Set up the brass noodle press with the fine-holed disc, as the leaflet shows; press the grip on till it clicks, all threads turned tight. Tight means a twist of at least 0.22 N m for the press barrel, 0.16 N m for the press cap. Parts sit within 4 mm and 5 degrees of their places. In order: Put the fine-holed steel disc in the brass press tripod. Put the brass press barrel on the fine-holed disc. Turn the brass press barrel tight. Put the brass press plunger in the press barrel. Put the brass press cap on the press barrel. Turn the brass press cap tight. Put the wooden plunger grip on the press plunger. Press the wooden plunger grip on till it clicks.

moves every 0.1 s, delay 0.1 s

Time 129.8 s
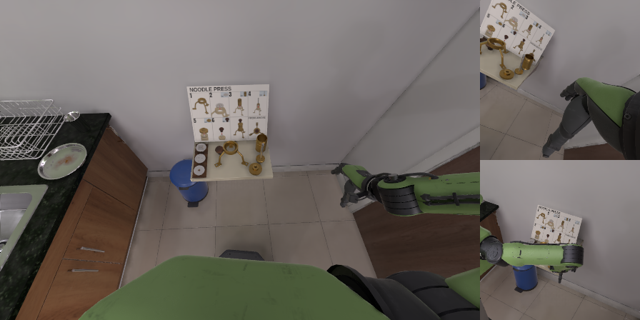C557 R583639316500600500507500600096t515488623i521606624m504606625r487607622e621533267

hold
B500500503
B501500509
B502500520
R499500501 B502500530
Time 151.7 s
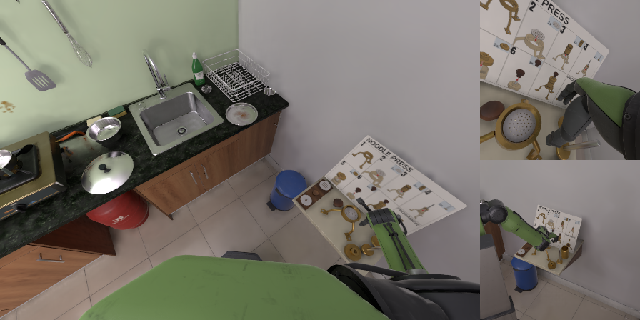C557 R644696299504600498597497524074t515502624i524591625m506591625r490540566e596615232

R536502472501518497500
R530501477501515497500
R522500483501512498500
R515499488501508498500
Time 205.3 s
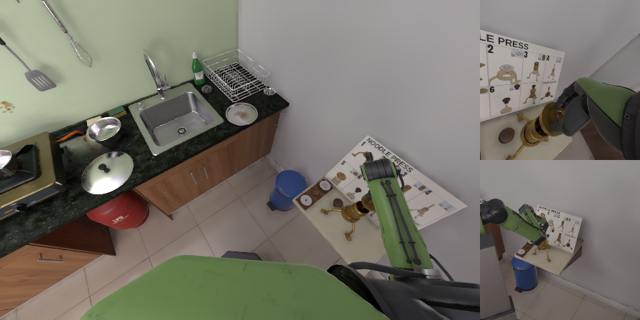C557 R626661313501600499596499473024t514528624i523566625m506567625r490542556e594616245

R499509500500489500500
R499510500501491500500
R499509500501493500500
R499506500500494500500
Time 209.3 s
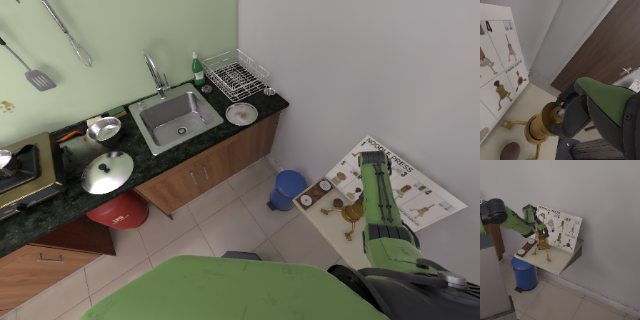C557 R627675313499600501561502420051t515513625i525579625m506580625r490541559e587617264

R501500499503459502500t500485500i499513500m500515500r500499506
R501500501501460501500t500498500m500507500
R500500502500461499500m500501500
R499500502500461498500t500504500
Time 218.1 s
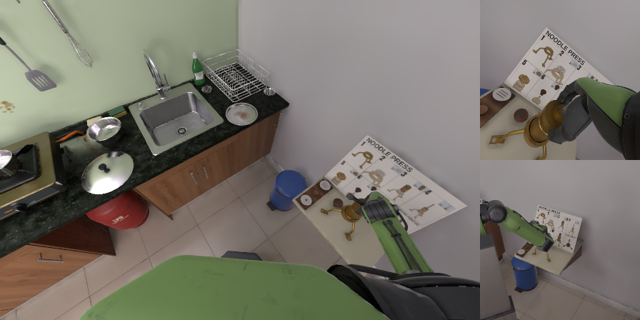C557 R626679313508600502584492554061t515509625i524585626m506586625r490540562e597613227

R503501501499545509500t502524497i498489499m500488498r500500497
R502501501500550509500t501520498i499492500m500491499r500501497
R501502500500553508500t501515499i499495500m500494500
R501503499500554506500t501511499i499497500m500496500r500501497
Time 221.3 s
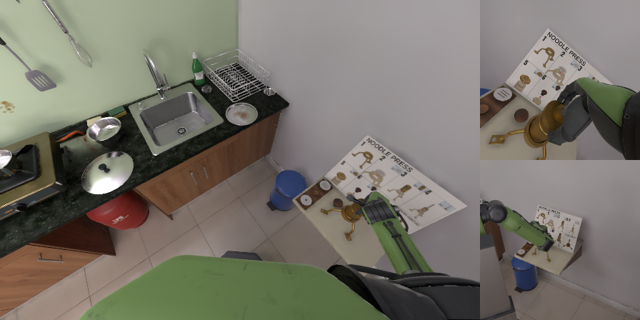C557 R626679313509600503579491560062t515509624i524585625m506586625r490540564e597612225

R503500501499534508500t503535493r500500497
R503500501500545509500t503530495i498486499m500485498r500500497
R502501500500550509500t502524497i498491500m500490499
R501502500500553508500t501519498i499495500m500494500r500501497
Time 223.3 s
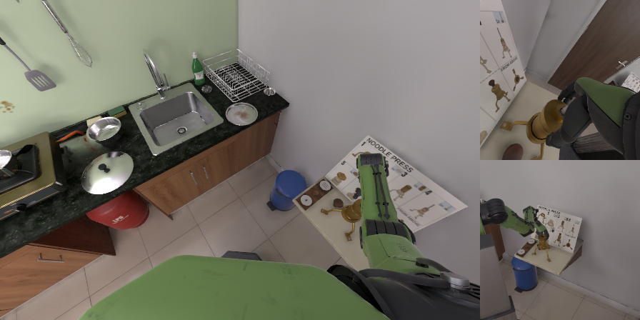C557 R627680313498600501556502417075t515501624i524592625m506591625r490540562e586617265

R501500501504448503500t500501500
R500500502502447501500r500500502
R499500502501447498500
R498500502500448496500r500500501
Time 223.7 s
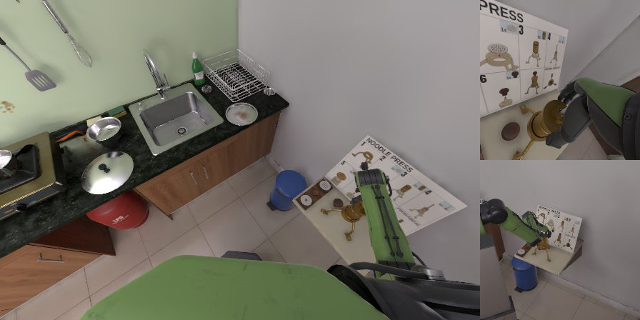C557 R627679313495600501598505479075t515502624i524592625m506591625r490540565e590619244

R498501501500448493500
R498501501500450492500t500507500i500494500m500495500
R497501501501455491500
R498500501502465492500t500507500i500495500m500495500
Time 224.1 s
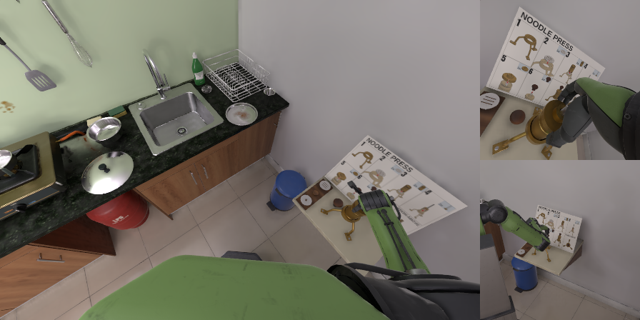C557 R626679313506600501587494548066t515506624i524587625m506588625r490540566e596614228

R499501500502481496500m500499500
Rt500518499i499492500m500492499r500500498
R500501500500500500500t501532495i499485499m500486497r500500497
Rt501533495i499484499m500484497
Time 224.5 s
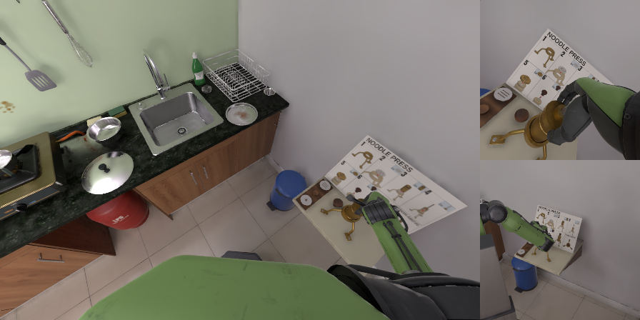C557 R626679313509599504578490562062t516509624i524585625m506586625r490540564e598612225

Rt501530496r500500497
Rt501526496i499487499m500488498r500500497
Rt501521498i499490500m500490499
R502501501t501516499i499492500m500492500r500500497
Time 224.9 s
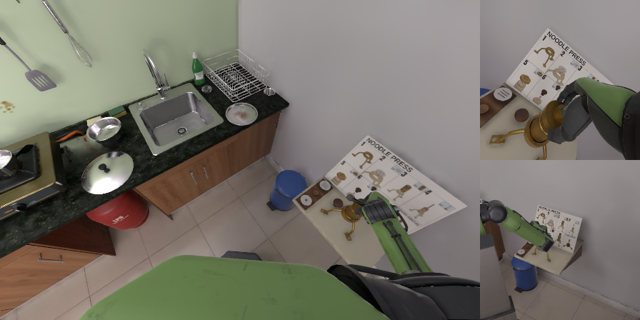C557 R626679313509599503578491562061t515509624i524585625m506586625r490540561e597612225

Rt500513499i499494500m500494500
Rt500512499r500501497
Rt501514499m500494499
Rt501517499i499493500m500493499r500501498
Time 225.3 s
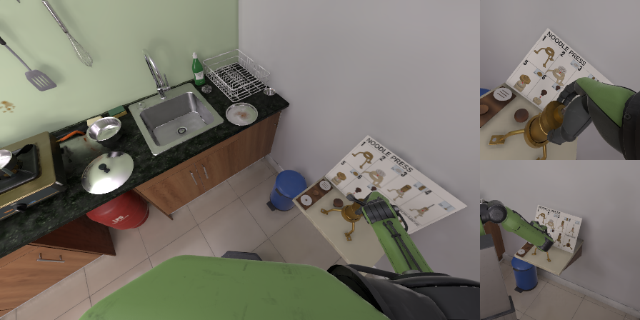C557 R626679313510599504578490562062t515508624i524584625m506586625r490541557e598612225

R501501500500501500500t501518499m500493499r500501499
R502501500499513503500r500501499
R503501500499528507500r500501499
R504501500499541509500r500501499
R503502500499549509500t500520498i499492499m500493499
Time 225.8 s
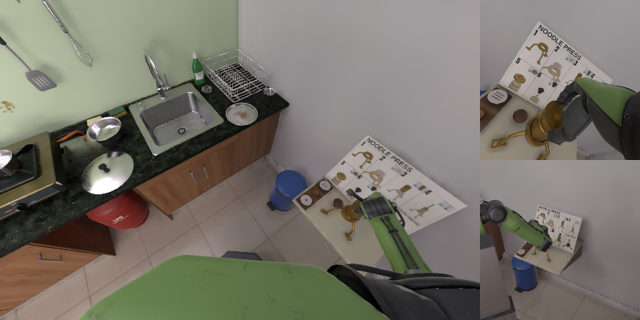C557 R627679313504600502592496540062t516508624i524584626m506585625r490542556e595616232

R502502499500553508500t499522497m500493499
R501503499500553506500t499521498
R500504498499554504500t499520498i499494500
R499504498498554502500t499518499i499495500m500494500
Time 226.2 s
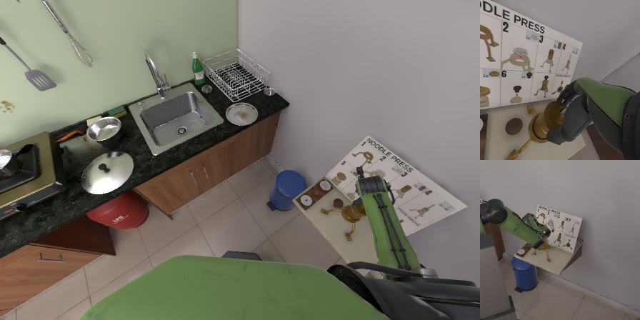C557 R627679313496600504594505467062t516508624i524583625m506585624r490543556e589619250

R498503499496554499500t499517499m500495500
R498503500495552497500t499516499
R497503500494546496500t499517499m500494500
R498502500493538496500t500518498i499493500m500492499
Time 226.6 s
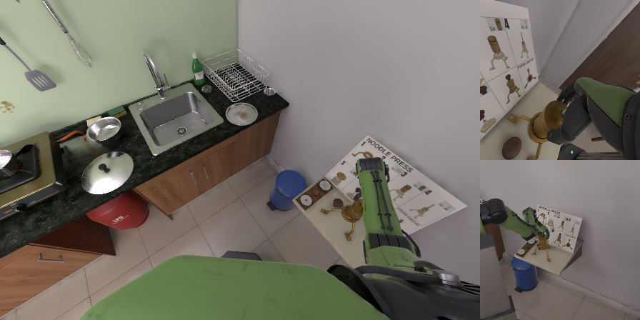C557 R627680314500600501546501411062t515509624i524585625m506586625r490543556e586614273

R498502499494529497500t500510500i499495500m500495500
R498502499496516499500t500501500i500499500m500498500
R498501498t500498500i500501500m500501500
R498500498500499500500t500497500i500502500m500502500
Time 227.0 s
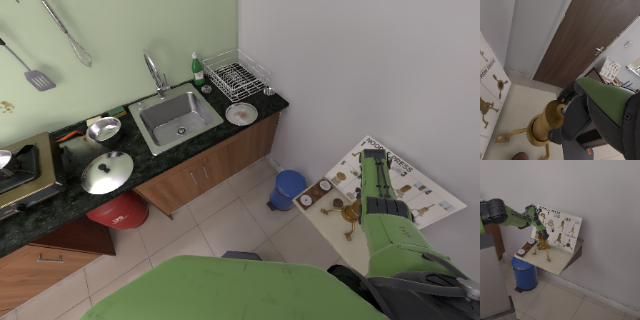C557 R627680313502600494514493401064t515508624i525586625m506588626r490543556e585607284

R499500499501494500500t500496500i500503500m500503500
R500500499504482502500t500495500i499505500m500504500r500499502
R501500498505471503500i499503500m500502500r500499505
R502500497506461504500t500498500r500497506
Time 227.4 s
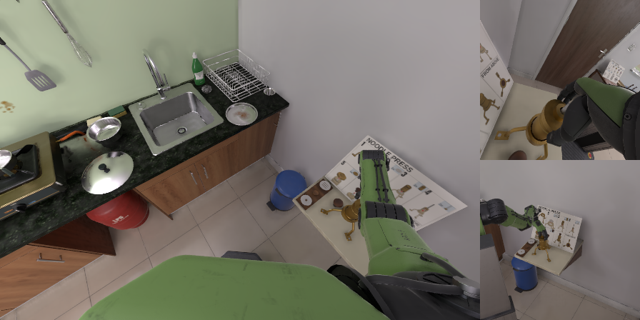C557 R627680313501600497531497405073t515503624i524591625m506591626r490542557e585614273

R502500498506453505500r500498506
R501500500504449504500r500499505
R500500501503448502500r500500504
R499500502501448499500
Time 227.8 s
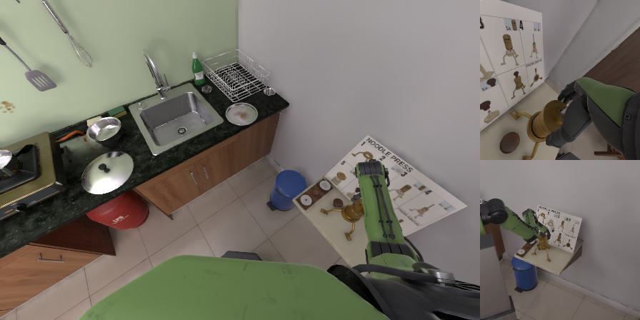C557 R627680313495600503584506446074t515502624i524591625m506591626r490540564e588619252

R499500502500447497500
R499500502500447494500
R498501501500448492500t500504500i500496500m500497500
R497501500501453491500t500506500i500494500m500495500
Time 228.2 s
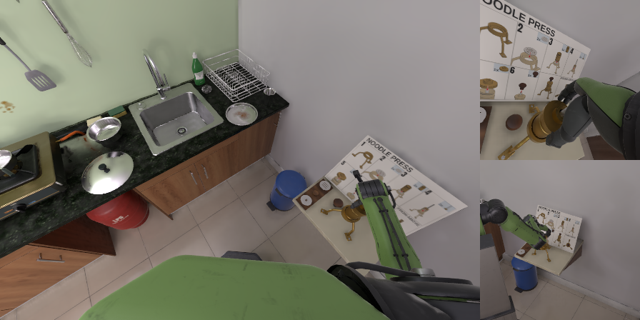C557 R627680313500600500598500519074t515502624i524591625m506591626r490540566e594617233

R497501500502460491500i500494500
R498501500502475494500t500505500i500494500m500495500
R500501501501489498500t500501500i500499500m500499500
Rt500517499i499492500m500493499r500500499
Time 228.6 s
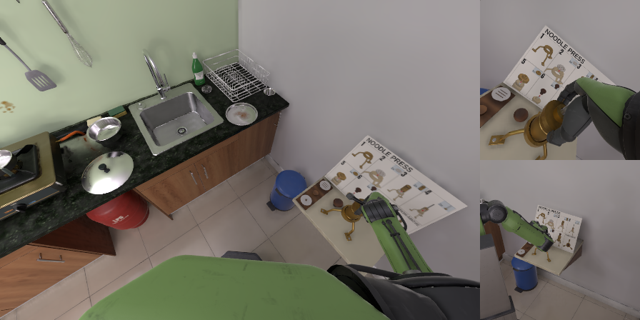C557 R626680313510599503578490562065t515506624i524586625m506586626r490540566e597612225

R500500500500502501500t502535495i499484499m500485497r500500497
R501500500499512503500t503546489i498478497m499480495
R502500501499523505500t503541491i498480498m499482496r500500497
R503501501499531507500t503538492r500500497
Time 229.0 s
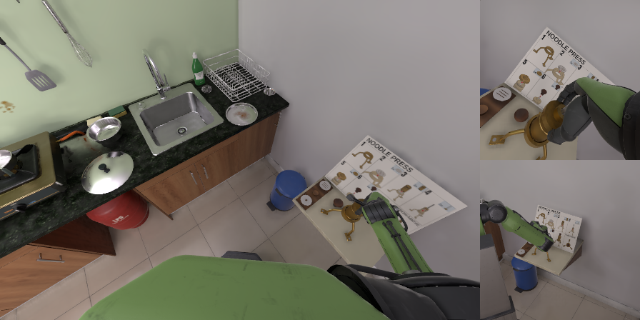C557 R626680313507600502584493554061t515509624i524584625m506585625r490540563e596614228

R502501500499536508500t502533494i499484498m500485497
R502502500499539507500t501527496i499488499m500489499r500500497
R501503499500540507500t500520498i499492500m500493500r500501497
R501503498500540505500t501515499i499495500m500495500
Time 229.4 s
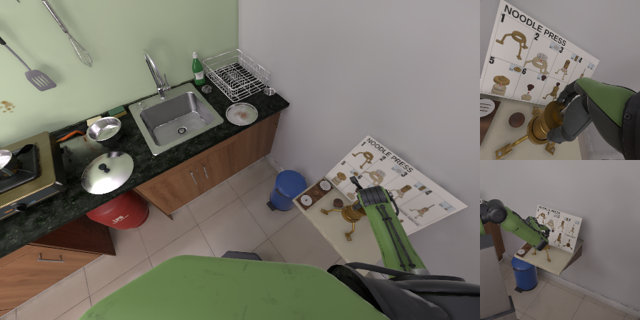C557 R627679314498600501600502506060t515508625i524583625m506584625r490540560e592618239

R500504498499539504500t501511499i499496500m500496500r500501498
R499504498498540503500t503510500i499497500r500501498
R499502499499540501500t506515499i498493499m500494499r500501499
R499501500498540499500t509523498i498489499m499489498r500501500
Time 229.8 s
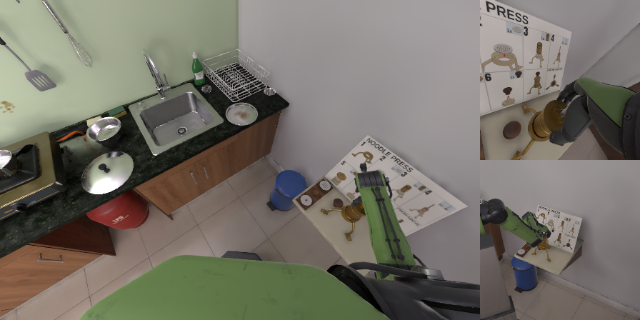C557 R627680313495600503588506452062t510508624i525585625m507585625r490542557e588619254

R500500501497539498500t510531496i497484499m499486498r500501500
R500500502496540497500t511530496
R500500502495539496500t515528497m500487498r500501499
R501500503495536495500t520524498i497485499m500489498
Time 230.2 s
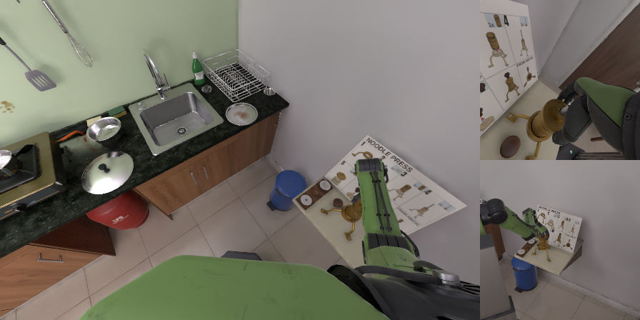C557 R626680313499600501550501413059t504511623i525585625m506584625r490543557e586615271

R502500504495532496500t521521498i497488499m499491498
R502499502496521498500t517519499i497489499m499493499
R502498501498510499500t514519498i497488499
Rt510523497i497486499m499488498
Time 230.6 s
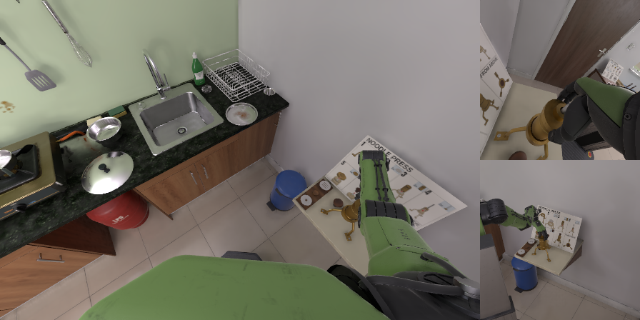C557 R626681313502600494517494402062t517509625i524585625m506586626r490543556e585608282

R498498499t504525497i497485499m500487498
Rt502520498i498488499m500489498
Rt500508500i499496500m500496500
Rt500499500i500501500m500501500
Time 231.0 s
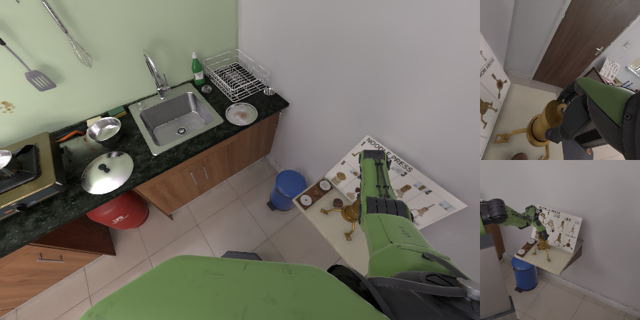C557 R626681313502600494515494401062t520509625i524585626m506586626r490543556e585608283

Rt500498500i500503500m500503500
Rt500498500i500504500m500504500
Rt500497500i500504500m500505500
Rt498494500i500506500m500505500r500498504
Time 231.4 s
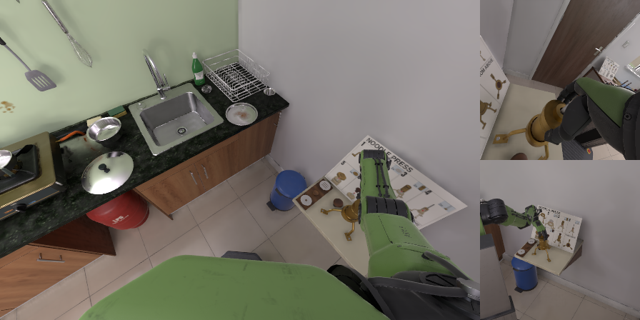C557 R626680313502600494515493401068t520506625i524588626m506589626r490543556e585608283

Rt497495500i499504500r500499505
Rt497497500r500499505
Rt497499500r500499505
Rt498500500r500499505
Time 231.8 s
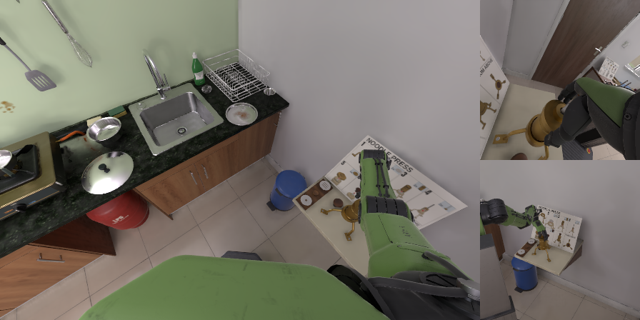C557 R626680313502600493514493401078t517500625i524593626m506593626r490542561e585608283

Rr500499504
Rr500499502
hold
hold
hold
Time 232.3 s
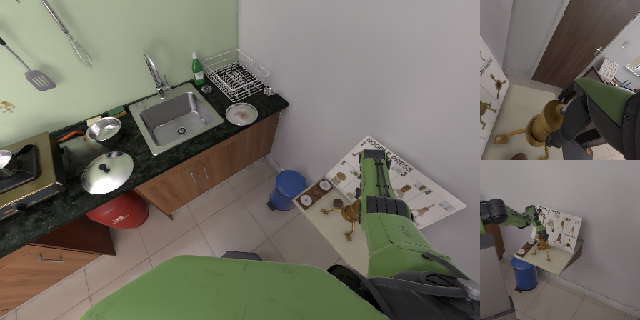C557 R626680313502600494514493401078t515500625i524593626m506593626r490540566e585608283

hold
R499499500
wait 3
R500500500503487501500t500502500m500499500
R501500499505473503500t500499500
